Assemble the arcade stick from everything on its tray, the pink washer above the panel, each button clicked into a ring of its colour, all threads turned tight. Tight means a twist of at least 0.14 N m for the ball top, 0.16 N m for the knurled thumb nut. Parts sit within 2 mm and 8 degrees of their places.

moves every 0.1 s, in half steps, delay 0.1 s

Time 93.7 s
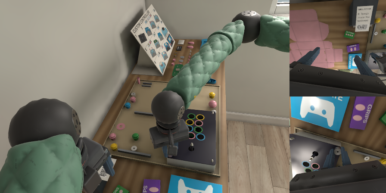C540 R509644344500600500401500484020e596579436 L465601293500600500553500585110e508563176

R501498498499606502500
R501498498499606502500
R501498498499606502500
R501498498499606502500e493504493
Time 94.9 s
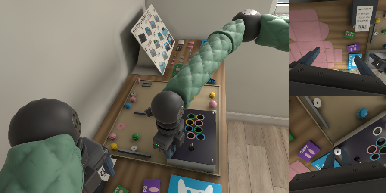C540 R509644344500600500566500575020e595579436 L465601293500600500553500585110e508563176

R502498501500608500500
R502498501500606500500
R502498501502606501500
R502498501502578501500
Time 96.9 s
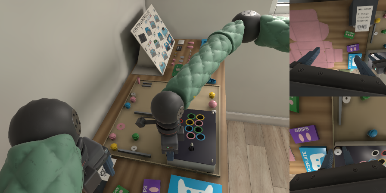C540 R509644344500600500494500600030e596580436 L465601293500600500553500585110e508563176

R502496501499392502500
R503498499499392502500
R503498499500392500500
R503496499500394500500
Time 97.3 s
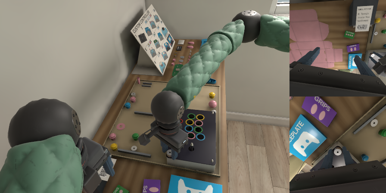C540 R509644344500600500423500564030e596580436 L465601293500600500553500585110e508564176

R502496501500394500500
R503496502500394500500e493502493
R504496501500394500500
R503496499499394502500
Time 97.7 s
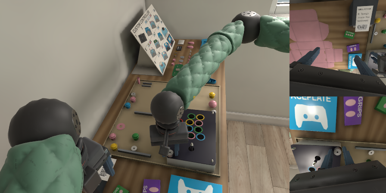C540 R509644344500600500401500487030e595580436 L465601293500600500553500585110e508564176

R503498499500394500500
R502498501500394500500
R502498501500394500500
R502496501500392500500
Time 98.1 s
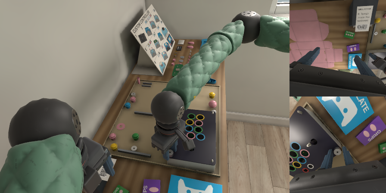C540 R509644344500600500440500420030e595580436 L465601293500600500553500585110e508563176

R503496499500392500500e493502493
R503496499500394500500
R503496499500394500500
R504498501500420500500
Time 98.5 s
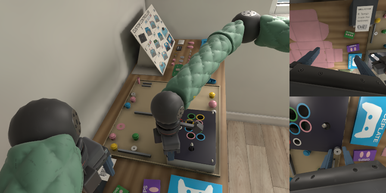C540 R509644344500600500517500402030e595580436 L465601293500600500553500585110e508563176

R503498502500466500500
hold
hold
R503496499499504502469
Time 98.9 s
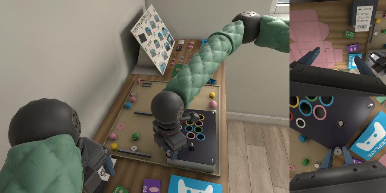C540 R509644344500600500552500414030e595580436 L465601293500600500553500585110e508563176

R503496499499522502500
R503498499500546500500
R503498499500574500500
R503498499500596500500e493504493
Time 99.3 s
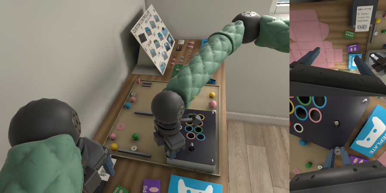C540 R509644344500600500536500407021e596580436 L465601293500600500553500585110e508563176

R503498499500606500500
R503498499500608500500
R503498499500606500500
R503498499500606500500
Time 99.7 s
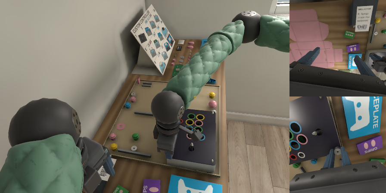C540 R509644344500600500461500408021e596580436 L465601293500600500553500585110e508563176

R503498499500604500500e493502493 Le495502511
R503498499500608500500
R501498498500608500500
R501498498500608500500
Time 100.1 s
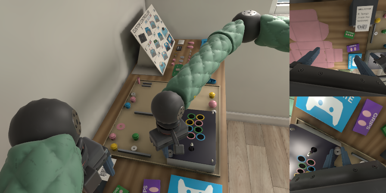C540 R509644344500600500406500465021e596579436 L465601293500600500553500585110e509563176

R501498498499608502500
R501498498499608502500
R501498498499608502500e493504493
R501498498499608502500
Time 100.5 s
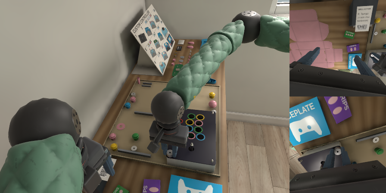C540 R509644344500600500410500544021e596580436 L465601293500600500553500585110e509563176

R501498498499606502500
R501498498500608500500
R501498498500606500500
R501498498501608503500
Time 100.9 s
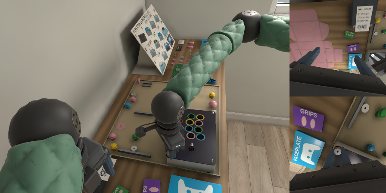C540 R509644344501600500471500596021e595579436 L465601293500600500553500585110e509563176

R501498498501608503500e493502493
R500498500500606500500
R500498500500606500500
R500498500499608502500
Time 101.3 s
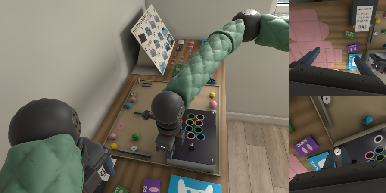C540 R509644344500600500550500587021e595579436 L465601293500600500553500585110e509563176

R500498500499606502500
R500498500499608502500e493502493
R502498501500608500500
R502498501500608500500
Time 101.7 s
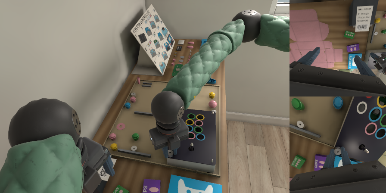C540 R509644344500600500597500523020e595578436 L465601293500600500552500585110e509563176

R502498501500578500500
R503498499500534500500
hold
hold
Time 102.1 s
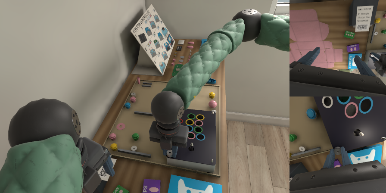C540 R509644344500600500595500468020e596578436 L465601293500600500552500585110e509563176

R503498499502478501510
R502498501500454500500
R502498501500426500500
R502496501499404502500
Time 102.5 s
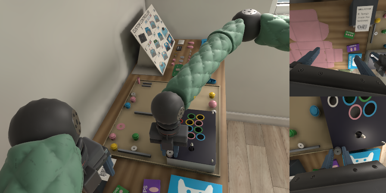C540 R509644344500600500599500483031e595578436 L465601293500600500553500585110e508563176

R503496499499394502500
R504496501500392500500
R503498499500392500500e493502493
R503498499500392500500
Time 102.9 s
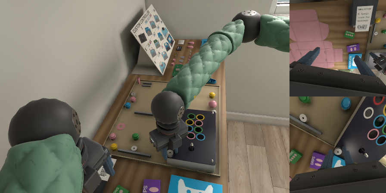C540 R509644344500600500583500556030e596579436 L465601293500600500553500585110e509563176

R502496501502392501500
R502496501500394500500
R504496501500392500500
R504498501499392502500
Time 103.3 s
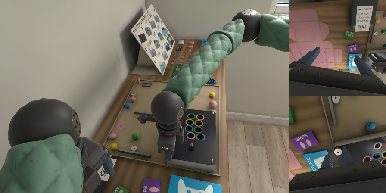C540 R509644344500600500515500599030e595579436 L465601293500600500553500585110e508563176

R502498501500394500500
R502498501500394500500
R503496499500396500500e493502493
R503496499500392500500
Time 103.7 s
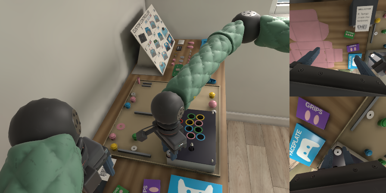C540 R509644344500600500438500579030e595580436 L465601293500600500553500585110e509563176

R503496499500394500500
R504498501500392500500
R503498502500394500500
R502496501500392500500
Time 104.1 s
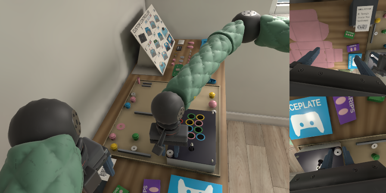C540 R509644344500600500400500509030e595580436 L465601293500600500553500585110e509563176

R503496499500396500500
R503496499500392500500e493502493
R502496501500394500500
R502496501500396500500
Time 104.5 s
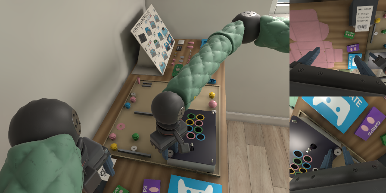C540 R509644344500600500426500433030e596580436 L465601293500600500553500585110e509563176

R503498499500394500500
R503498499500392500500
R503498499500394500500
R502496501500394500500
